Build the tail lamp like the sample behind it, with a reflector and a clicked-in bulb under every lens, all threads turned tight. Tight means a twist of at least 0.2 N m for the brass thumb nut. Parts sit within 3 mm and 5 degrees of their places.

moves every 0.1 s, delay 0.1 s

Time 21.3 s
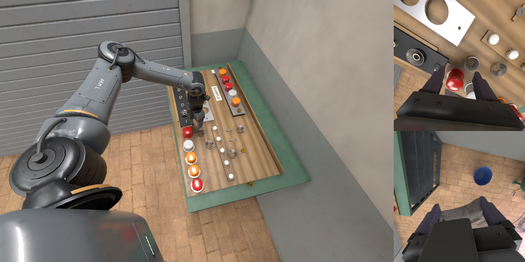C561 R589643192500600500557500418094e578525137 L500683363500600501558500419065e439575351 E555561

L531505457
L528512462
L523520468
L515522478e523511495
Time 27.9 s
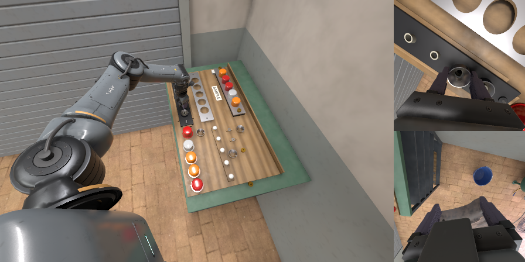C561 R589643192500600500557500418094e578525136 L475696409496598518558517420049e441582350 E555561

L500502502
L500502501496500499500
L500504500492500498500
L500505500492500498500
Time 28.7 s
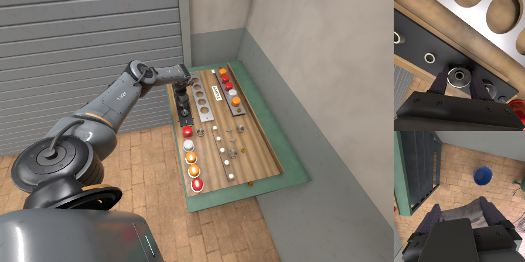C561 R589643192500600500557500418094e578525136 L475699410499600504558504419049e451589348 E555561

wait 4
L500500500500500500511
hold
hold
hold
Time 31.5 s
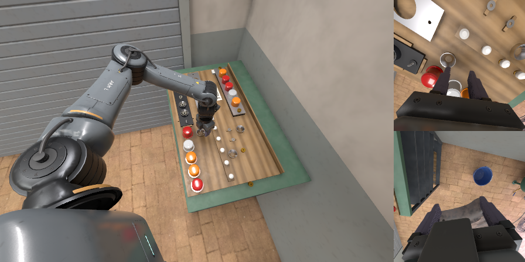C561 R589643192500600500557500418094e578525137 L512683347500600500558500419042e448576350 E555561

L525500454
L526500454
L527500454
L527500454
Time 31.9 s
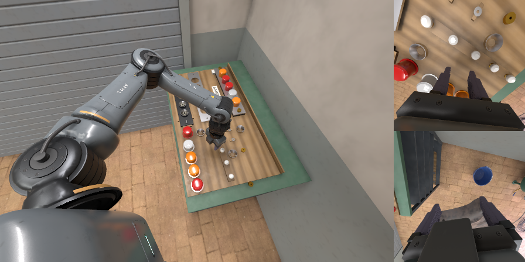C561 R589643192500600500557500418094e578524136 L523683327500600500558500419042e462579348 E555561

L527501455e538505484
L526502455e539505481
L524503457
L522506461
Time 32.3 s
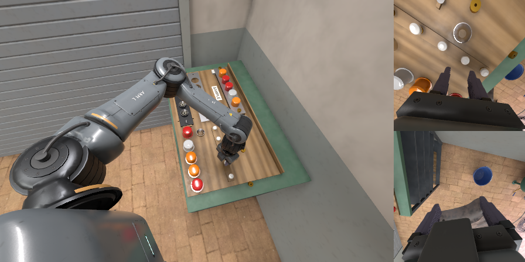C561 R589643192500600500557500418094e578525137 L535683306500600500558500419042e479582340 E555561

L518510469
L512513480
L507513489
L503510495
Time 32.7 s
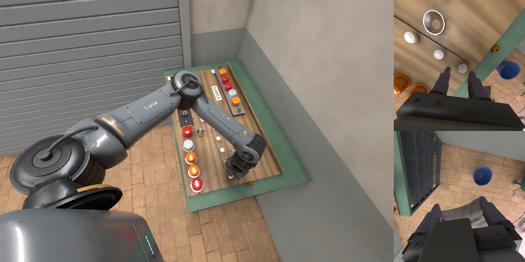C561 R589643192500600500557500418094e578525137 L543687292500600500558500419042e491586332 E555561

L501506498
hold
hold
hold
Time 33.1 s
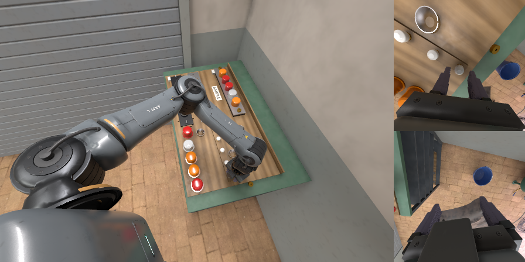C561 R589643192500600500557500418094e578525136 L544690291500600500558500419042e492588330 E555561

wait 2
L500510500
L500518500
L499518500
L500513500
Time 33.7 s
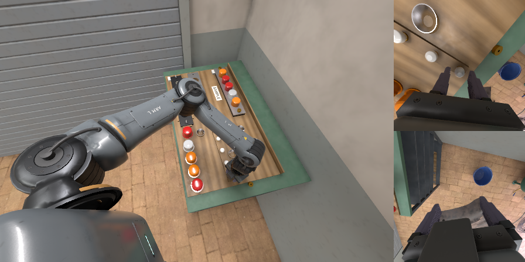C561 R589643192500600500557500418094e578525136 L544694291500600500558500419042e492591329 E555561

L500506500
hold
L500500500
L501500500500500500460
L500500500500500500460
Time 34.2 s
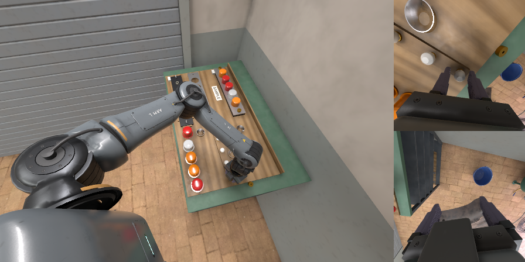C561 R589643192500600500557500418094e578525136 L544698291500600500558500419042e492593329 E555561

L500500500500500500460
L500501500
L500501499500500500471
hold
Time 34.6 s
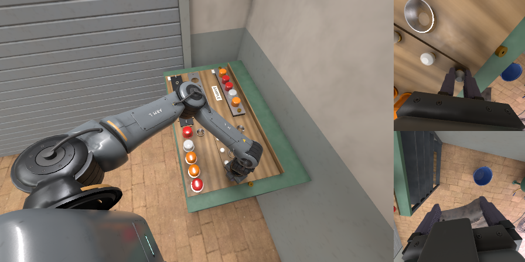C561 R589643192500600500557500418094e578525136 L544698291500600500558500419023e492593329 E555561

hold
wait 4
L500490500
L499479501
L495469509
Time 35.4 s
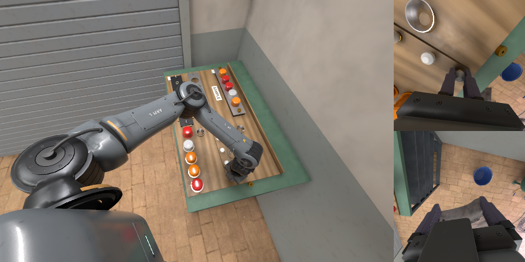C561 R589643192500600500557500418094e578525136 L544696291500600500558500419023e492592329 E555561

L489467518
L481474530500497500500e474480523
L474484540499494501500e466482525
L471493545499494501500
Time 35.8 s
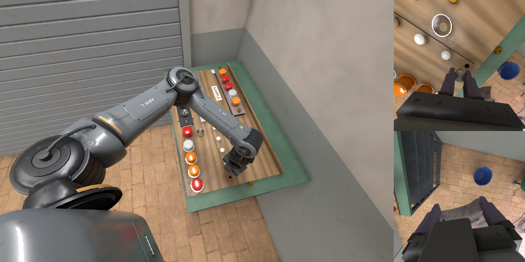C561 R589643192500600500557500418094e578525136 L539683299501600501560500420023e485583337 E555561

L471498545500494500500
L470500544500493500500
L470500545500493500500
L471500545501494500500
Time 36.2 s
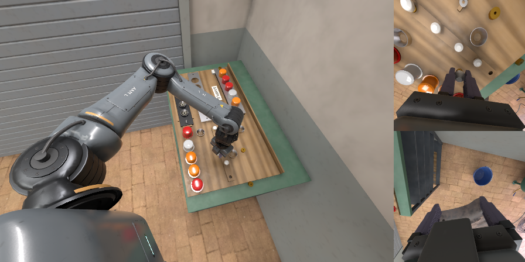C561 R589643192500600500557500418094e578525136 L526681319500600500568500426023e466580346 E555561

L471500545501494500500
L471500545500494500500
L471500546500493500500e469494504
L471500546500493500500e472492503
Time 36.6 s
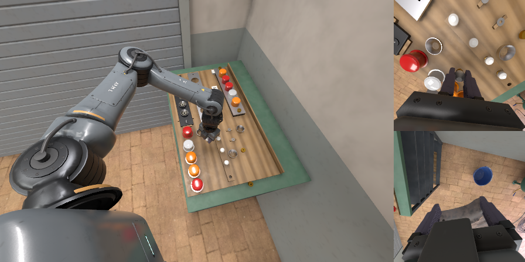C561 R589643192500600500557500418094e578525136 L513681339500600500574500433023e449578350 E555561

L471500545500494500500
L470500545500494500500
L471500545501493500500
L472500545501493500500
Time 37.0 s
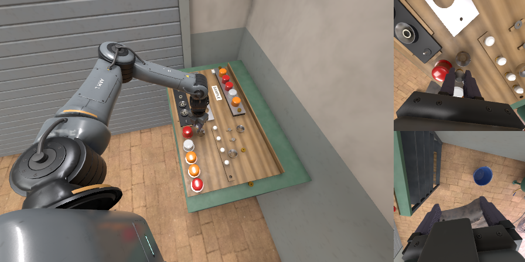C561 R589643192500600500557500418094e578524136 L500681359500600500581500441023e437575351 E555561

L472500544500494500500
L473500542500494500500
L475500538501495500500
L481500530501496500500
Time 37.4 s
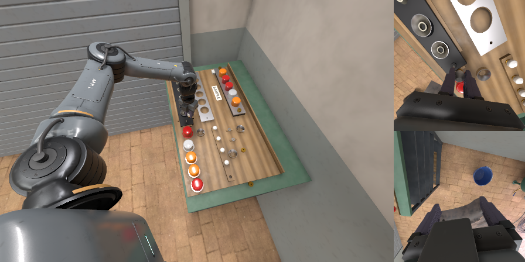C561 R589643192500600500557500418094e578524136 L487681379500600500586500449023e430575350 E555561

L486500522500497500500
L491500515500498500500e502497500
L494500509
L497500505500499501500
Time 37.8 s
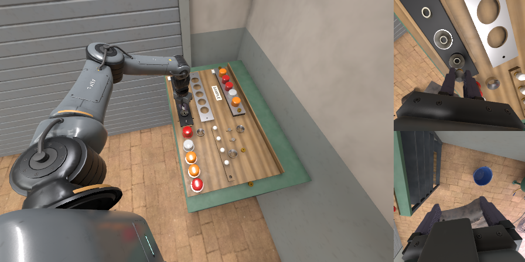C561 R589643192500600500557500418094e578524136 L480681390500600500589500454023e429575350 E555561

L498501502
L499500501
hold
hold
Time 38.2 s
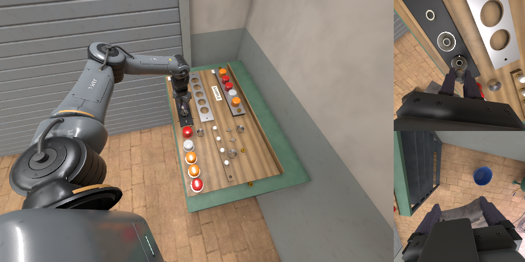C561 R589643192500600500557500418094e578525136 L479682391500600500589500454023e430575350 E555561

hold
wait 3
L501510502
L502520503
L501520501
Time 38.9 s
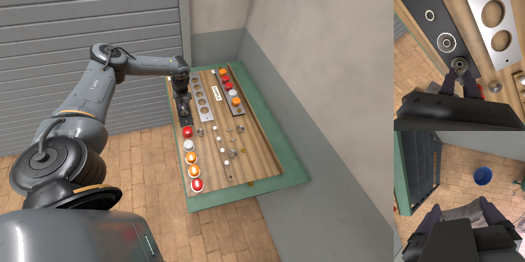C561 R589643192500600500557500418094e578525136 L479685392499600500589501454023e431576350 E555561

L500515500
L500511501
L500508500
L500506500
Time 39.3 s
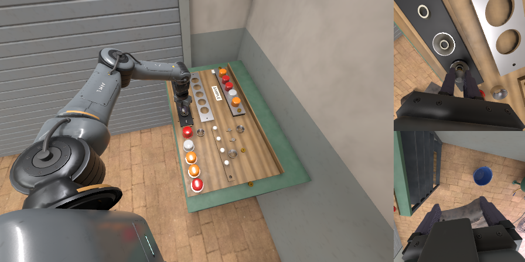C561 R589643192500600500557500418094e578525136 L480691392500600500589500454023e435579350 E555561

L500507500
L500509500
L500511500
L500511500
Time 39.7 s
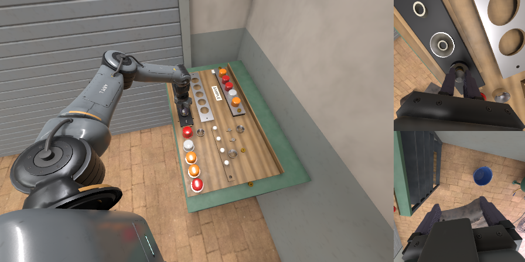C561 R589643192500600500557500418094e578525136 L479695392500600500589500454023e436581350 E555561

L500512500
L500513499
L499511499501500499500
L499504500
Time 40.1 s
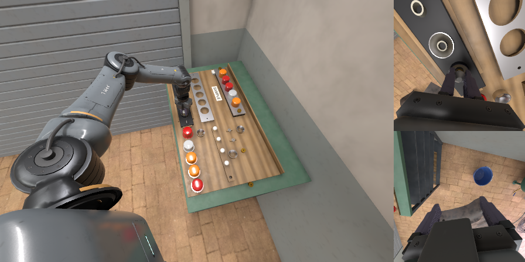C561 R589644192500600500557500418094e578525136 L480695392500600499589500454023e437582350 E555561

L499498500
L500496500
hold
hold
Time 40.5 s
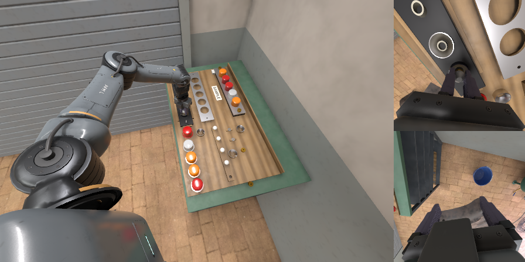C561 R589643192500600500557500418094e578525136 L479695392500600500589500454023e436582350 E555561

hold
hold
L500500500
L500501500500500500510
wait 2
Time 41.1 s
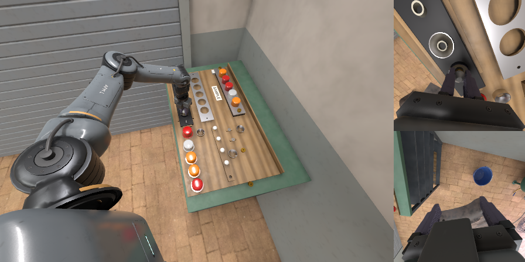C561 R589643192500600500557500418094e578525136 L479695392500600500589500454023e436582350 E555561

L500499501
L500498500
L500486499
L501473498500500500509
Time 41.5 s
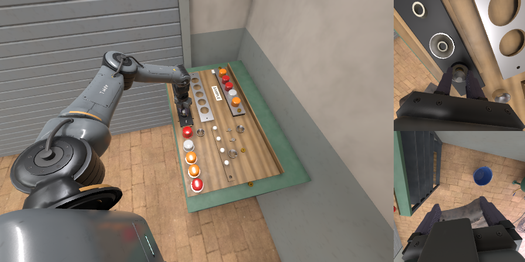C561 R589643192500600500557500418094e578525136 L480695392500600500589500454033e436582350 E555561

L509472487
L520480472
L527490463
L529497460e508496501
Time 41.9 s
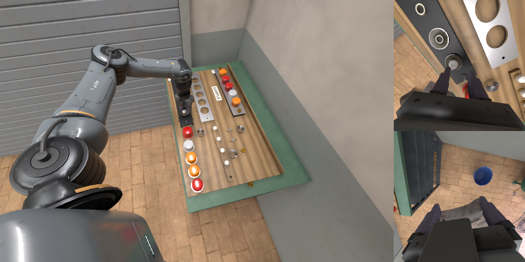C561 R589643192500600500557500418094e578525136 L484684386500600500589500454042e431577350 E555561

L530500458
L531501458
L531501458500499500500
L531500458
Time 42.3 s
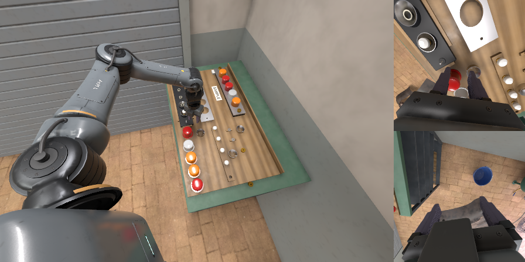C561 R589643192500600500557500418094e578525137 L497683367500600500589500454042e436576351 E555561

L530500457
L530501458
L531500458e531503497
L530500458e534503495
